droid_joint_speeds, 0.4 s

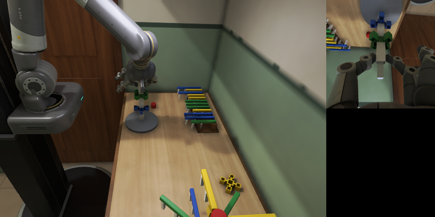R joints -14 5 -23 126 19 78 123, 436 102 241, -5 59 -81, -100 -5 2, 18, tips 0 -22 175, 30 98 175, 0 20 178, -30 104 173. Torso joints 725. Base. Camera 473 -698 675, 7 81 -58, 100 -6 4

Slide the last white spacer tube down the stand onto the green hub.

[0.00, 0.00, 0.00, 0.00, 0.00, 0.00, 0.00, 0.83, 0.000, -0.023, 0.004, 0.000, 0.000, 0.000, 0.000, 0.029, 0.006, 0.000, -0.006, 0.002, 0.000, 0.000, 0.000, 0.000]
